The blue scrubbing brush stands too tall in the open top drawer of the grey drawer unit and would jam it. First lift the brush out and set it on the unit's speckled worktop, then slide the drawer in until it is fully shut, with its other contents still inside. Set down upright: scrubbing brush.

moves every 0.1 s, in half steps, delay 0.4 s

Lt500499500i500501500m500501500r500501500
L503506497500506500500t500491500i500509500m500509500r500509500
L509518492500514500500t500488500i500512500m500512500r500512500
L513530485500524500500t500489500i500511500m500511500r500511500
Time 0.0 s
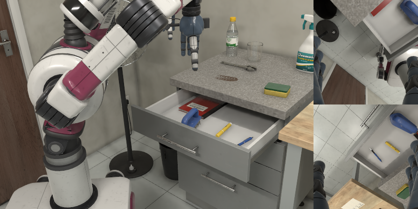C527 R521598524500600500497500600126t500425645i523574647m500574647r477574647e486548453 L504602631500600500503500400126t500576645i523426647m500426647r477426647e461533565

L518540481500532500500t500491500i500511500m500511500r500511500
L521544478500536500500t500493500i500511500m500511500r500511500
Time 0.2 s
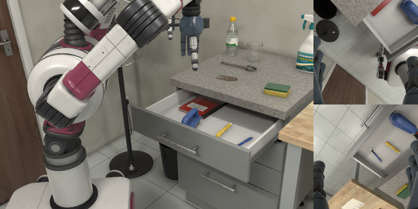C527 R521598524500600500497500600126t500425645i523574647m500574647r477574647e486548453 L504603631500600500502500400126t500574645i523428647m500428647r477428647e461533565

L521546475500538500500t500494500i500511500m500511500r500511500
L521546473500538500500t500494500i500510500m500510500r500510500
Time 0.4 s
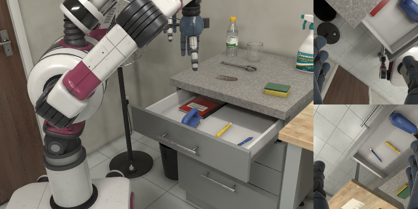C527 R521598524500600500497500600126t500425645i523574647m500574647r477574647e486548453 L506607629500600500490500400108t500564645i523438647m500438647r477438647e461533565

L520544471500538500500t500493499i500504500m500504500r500504500
L518544470499538499500t500492499i500504500m500504500r500504500
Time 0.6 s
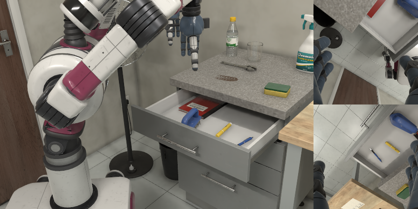C527 R521598524500600500497500600126t500425645i523574647m500574647r477574647e486548453 L508611627500600500480500402100t500561646i523443647m500443647r477443647e462533565

L517542468499538499500t500496500i500500499m500500499r500500499
L517542468501538499500t500500501i500503500m500503500r500503500
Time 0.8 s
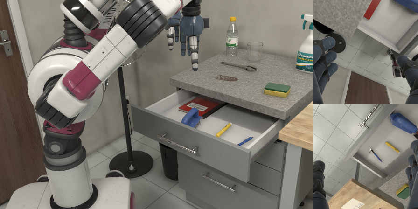C527 R521598524500600500497500600126t500425645i523574647m500574647r477574647e486548453 L511617623499600500463500407089t500557646i523451647m500451647r477451647e463534565

L516542467501538499500t500499500i500501500m500501500r500501500e506506495
L514540465499538499500i500502500m500502500r500502500e507506496
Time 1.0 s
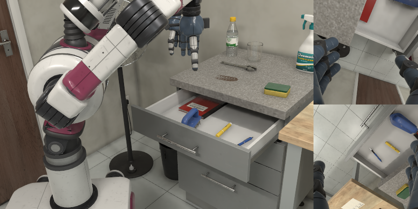C527 R521598524500600500497500600126t500425645i523574647m500574647r477574647e486548453 L513622620499600500450500414084t500553645i523452647m500452647r477452647e463534565

L513540464499538499500t500492499i500503500m500503500r500503500e507504499
L511538462500538500500t500497499i500501500m500501500r500501500e504502502
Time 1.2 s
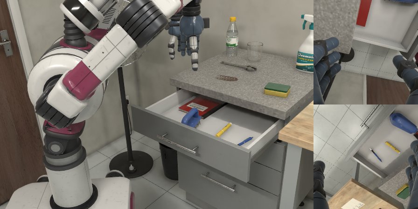C527 R521598524500600500497500600126t500425645i523574647m500574647r477574647e486548453 L514626616500600501438500422083t500553646i523453647m500453647r477453647e463534565

L512538459500538500500t500494500i500502500m500502500r500502500e506504500
L510538458500538500500t500499500i500498500m500498500r500498500
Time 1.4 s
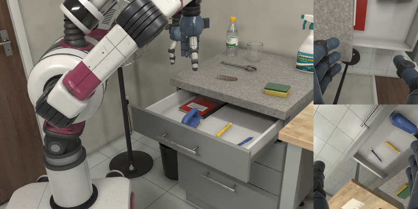C527 R521598524500600500497500600126t500425645i523574647m500574647r477574647e486548453 L516631612500600500427500432081t500552645i523453647m500453647r477453647e464535565

L509536456500536500500
L507532455499538499500t500501500
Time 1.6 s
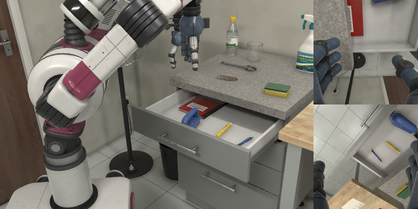C527 R521598524500600500497500600126t500425645i523574647m500574647r477574647e486548453 L517635608500600500418500443076t500549645i523455647m500455647r477455647e465535565

L507530455499538499500i500499500m500499500r500499500
L505530455500538500500
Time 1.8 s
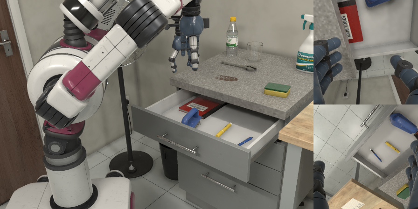C527 R521598524500600500497500600126t500425645i523574647m500574647r477574647e486548453 L518638605500600501412500452075t500548645i523455647m500455647r477455647e466536564

L503530453500538500500
L503528451500538500500
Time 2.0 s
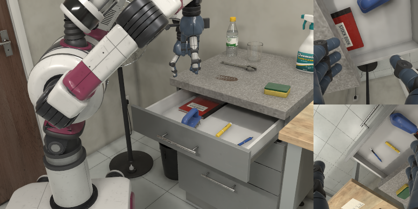C527 R521598524500600500497500600126t500425645i523574647m500574647r477574647e486548453 L519643599500600500405500469077t500548645i523453647m500453647r477453647e466536564

L502526449500538500500e502500509
L501528450497538500500e504498516
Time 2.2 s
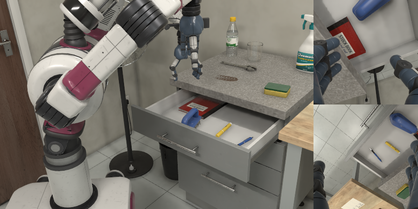C527 R521598524500600500497500600126t500425645i523574647m500574647r477574647e486548453 L520646594500600501402500483077t500548645i523453647m500453647r477453647e466537564

L502528452497538500500e507502510
L500532453500538500500
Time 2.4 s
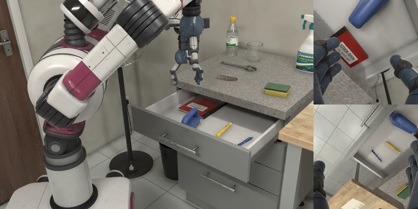C527 R521598524500600500497500600126t500425645i523574647m500574647r477574647e486548453 L520648590500600501400500493077t500548645i523453647m500453647r477453647e467537563

L500536456500538500500
L500540465500536500500
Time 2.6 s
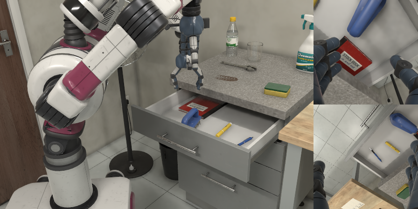C527 R521598524500600500497500600126t500425645i523574647m500574647r477574647e486548453 L520652583500600500401500511077t500548645i523453647m500453647r477453647e467537564

L500544473499536499500
L499540482499530499500
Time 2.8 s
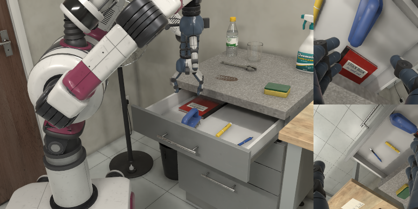C527 R521598524500600500497500600126t500425645i523574647m500574647r477574647e486548453 L520656578500600501403500525077t500548645i523453647m500453647r477453647e468538564

L500530492500520500500
L500516497500512500500
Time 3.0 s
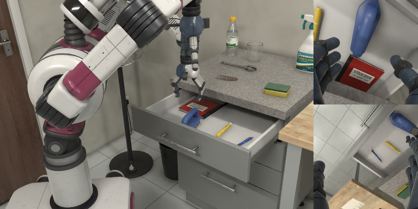C527 R521598524500600500497500600126t500425645i523574647m500574647r477574647e486548453 L520659575500600501406500535077t500548645i523453647m500453647r477453647e471540564

L500506500
hold
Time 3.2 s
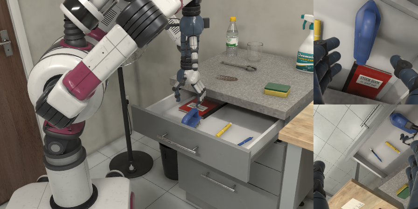C527 R521598524500600500497500600126t500425645i523574647m500574647r477574647e486548453 L520663573500600500411500546077t500548645i523453647m500453647r477453647e473542566

hold
L500502500t500499500i500501500m500501500r500501500
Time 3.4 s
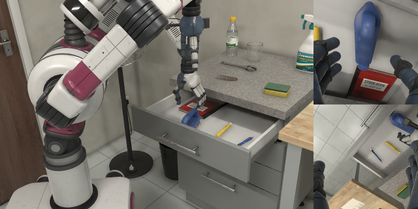C527 R521598524500600500497500600126t500425645i523574647m500574647r477574647e486548453 L520666573500600500414500551077t500548645i523453647m500453647r477453647e474543566

L500516500t500491500i500509500m500509500r500509500
L500532503t500488500i500512500m500512500r500512500
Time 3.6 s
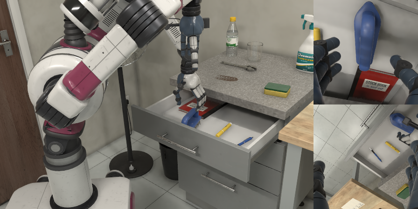C527 R521598524500600500497500600126t500425645i523574647m500574647r477574647e486548453 L520666573500600500414500551077t500548645i523453647m500453647r477453647e475543566

L501546504i500512500m500512500r500512500
L500552503t500489500i500512500m500512500r500512500
L501550501t500489500i500512500m500512500r500512500
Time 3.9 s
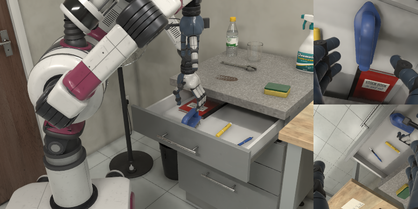C527 R521598524500600500497500600126t500425645i523574647m500574647r477574647e486548453 L520666573500600500414500551077t500548645i523453647m500453647r477453647e475543566

L500544500t500488500i500512500m500512500r500512500
L500534500t500488500i500512500m500512500r500512500
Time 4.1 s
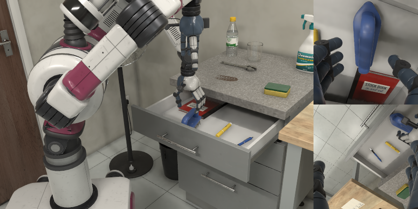C527 R521598524500600500497500600126t500425645i523574647m500574647r477574647e486548453 L520670573500600500414500551062t500541645i523461647m500461647r477461647e479546567

L500526500t500487500i500512500m500512500r500512500
L500514500t500487500i500512500m500512500r500512500
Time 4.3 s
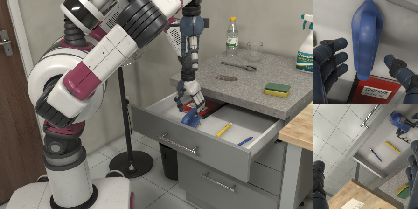C527 R521598524500600500497500600126t500425645i523574647m500574647r477574647e486548453 L520677573500600500414500551047t500534645i523469647m500469647r477469647e482550568

Lt500497499i500501499m500501499r500501499
Lt500494498i500503499m500503499r500503499
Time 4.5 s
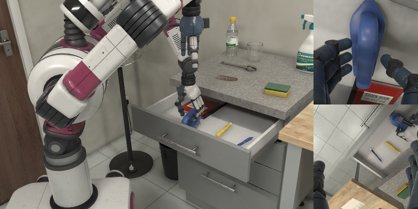C527 R521598524500600500497500600126t500425645i523574647m500574647r477574647e486548453 L520681573500600500414500551034t500528645i523476647m500476647r477476647e484552569

Lt500497500i500501500m500501500r500501500
Lt500495499i500504500m500504500r500504500
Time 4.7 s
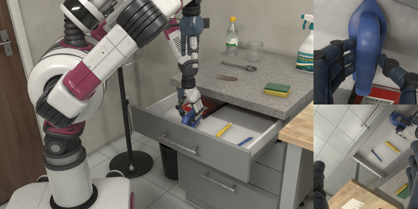C527 R521598524500600500497500600126t500425645i523574647m500574647r477574647e486548453 L520683573500600500414500551024t500523645i523481647m500481647r477481647e485554569

L500486500t500492498i500505499m500505499r500505499
L500464500t500497500i500503500m500503500r500503500
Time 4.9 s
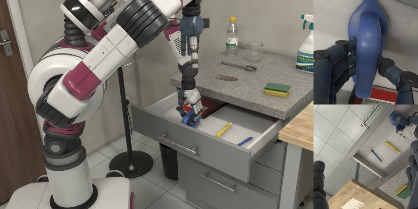C527 R521598524500600500497500600126t500425645i523574647m500574647r477574647e486548453 L521683573500600500414500551017t500519645i523484646m500484646r477484646e485554569

L500438500t500498500i500501500m500501500r500501500
L501418501t500496498i500502499m500502499r500502499
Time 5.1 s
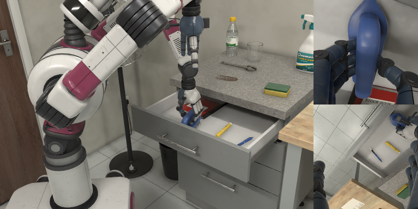C527 R521598524500600500497500600126t500425645i523574647m500574647r477574647e486548453 L521683573500600500414500551014t500517644i523485646m500485646r477485646e485554569

L504408510t500492496i500504498m500504498r500504498e447448492
L506406519
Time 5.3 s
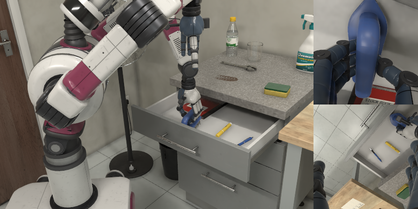C527 R521598524500600500497500600126t500425645i523574647m500574647r477574647e486548453 L520681573500600500414500551009t500514644i523487646m500487646r477487646e483551569

L512410530i500504499m500504499r500504499
L515416543t500495499r500504499
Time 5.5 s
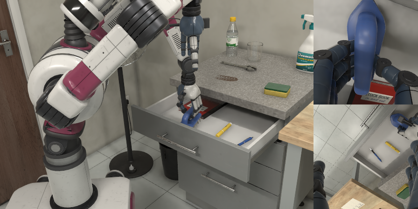C527 R521598524500600500497500600126t500425645i523574647m500574647r477574647e486548453 L521671573501600500414501551008t500514644i523488646m500487646r477487646e478546568

L518426552t500497500
L518436554m500502499r500503499
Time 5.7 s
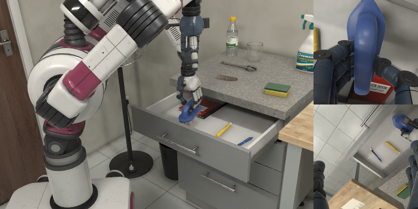C527 R521598524500600500497500600126t500425645i523574647m500574647r477574647e486548453 L521661575501600500414500551003t500510642i523489645m500489645r477489645e472540568

L516450547t500499501i500502500m500502500r500502500
L513466534t500500501i500501500m500501500r500501500
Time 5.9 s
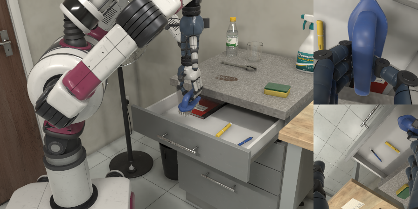C527 R521598524500600500497500600126t500425645i523574647m500574647r477574647e486548453 L522654578501600500414500551000t500508641i523491645m500490645r477490645e468536570

L508482517t500502501m500500501r500499501
Lt500502501
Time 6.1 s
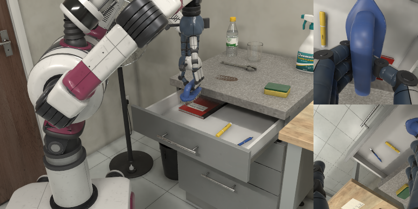C527 R521598524500600500497500600126t500425645i523574647m500574647r477574647e486548453 L524646584501600500414500551000t500508642i523491645m500491645r477491645e466534574

Lt500502501i500500501
Lt500502501i500499501m500499501
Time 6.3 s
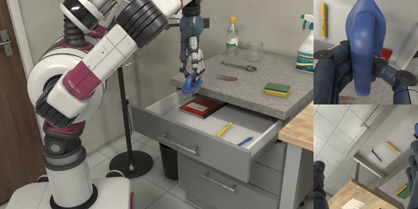C527 R521598524500600500497500600126t500425645i523574647m500574647r477574647e486548453 L526641590500600500414500551000t500508643i523492645m500491645r477491645e465533576

L500500500
L506500516
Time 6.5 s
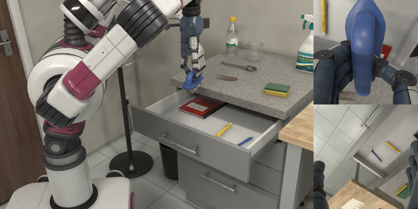C527 R521598524500600500497500600126t500425645i523574647m500574647r477574647e486548453 L526640590500600500414500551001t500509643i523492645m500491646r477491646e465533576

L514500539
L523500566e521514538
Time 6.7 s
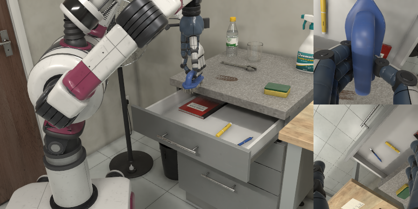C527 R521598524500600500497500600126t500425645i523574647m500574647r477574647e486548453 L526640590500600500414500551002t500511644i523491646m500491646r477491646e465533576

L529500588e528520551
L534500599r500499501e530524559
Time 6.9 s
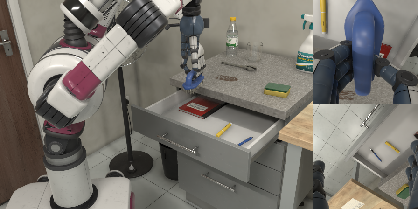C527 R521598524500600500497500600126t500425645i523574647m500574647r477574647e486548453 L527640592500600500414500551004t500511644i523491646m500490647r477490646e465534577

L535500603
L535500603
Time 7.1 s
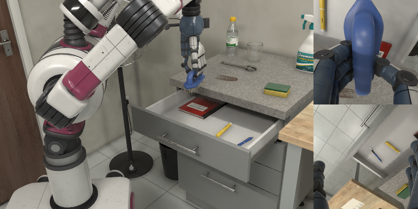C527 R521598524500600500497500600126t500425645i523574647m500574647r477574647e486548453 L529640598500600500414500551004t500511644i523491646m500490647r477490646e467535581

L534502602
L534504599
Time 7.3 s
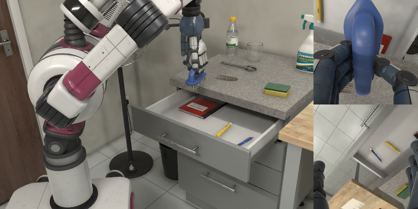C527 R521598524500600500497500600126t500425645i523574647m500574647r477574647e486548453 L533640609500600500414500551004t500511644i523490646m500490647r477490646e470537587

L533504595
L524514573i500499500
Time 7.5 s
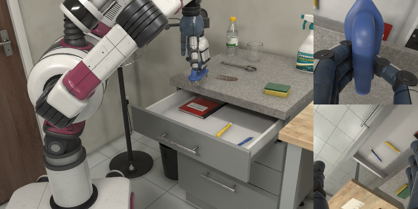C527 R521598524500600500497500600126t500425645i523574647m500574647r477574647e486548453 L536640620500600500414500551004t500512644i523490646m500490647r477489647e473541595

L514528542
L506530516
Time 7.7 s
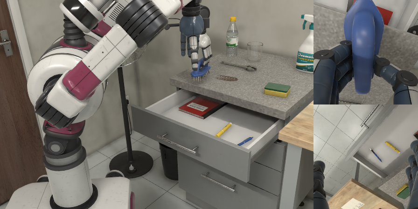C527 R521598524500600500497500600126t500425645i523574647m500574647r477574647e486548453 L540641631500600500414500551004t500512644i523490646m500490647r477489647e476545602

L503524503
L500516500
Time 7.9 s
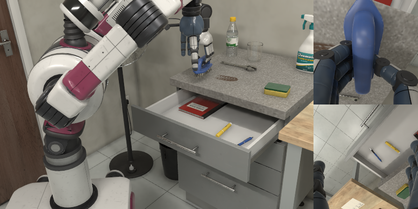C527 R521598524500600500497500600126t500425645i523574647m500574647r477574647e486548453 L543642640500600500414500551004t500512644i523490646m500490647r477489647e479550607

hold
Lt500502501i500499501m500499500r500499500
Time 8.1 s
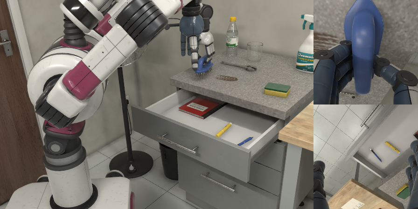C527 R521598524500600500497500600126t500425645i523574647m500574647r477574647e486548453 L544645642500600500414500551004t500512644i523490646m500490647r477489647e480553609

Li500499501m500498500
Lt500502500i500498500
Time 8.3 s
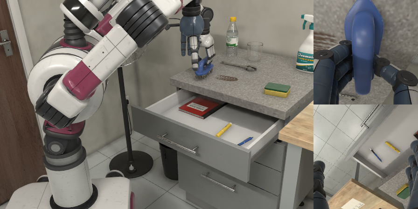C527 R521598524500600500497500600126t500425645i523574647m500574647r477574647e486548453 L544647642500600500414500551004t500512644i523489646m500490647r477489647e481553609

Lt500510500i500491500m500490500r500491500
L500502500t500518500i500483500m500483500r500483500
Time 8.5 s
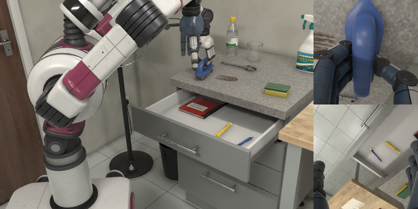C527 R521598524500600500497500600126t500425645i523574647m500574647r477574647e486548453 L544647642500600500414500551005t500512645i523489647m500489647r477489647e481553609

Lt500521500i500481500m500481500r500481500
Lt500516500i500485500m500485500r500485500
hold
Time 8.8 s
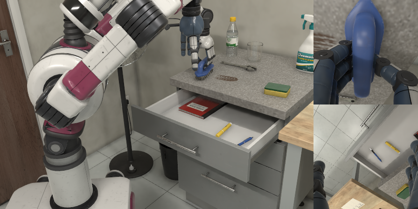C527 R521598524500600500497500600126t500425645i523574647m500574647r477574647e486548453 L544647642500600500414500551007t500513645i523488647m500488647r477488647e481553609

hold
R496522496500492497500t500501500i500499500m500499500r500499500 L500478500t500501500i500499500m500499500
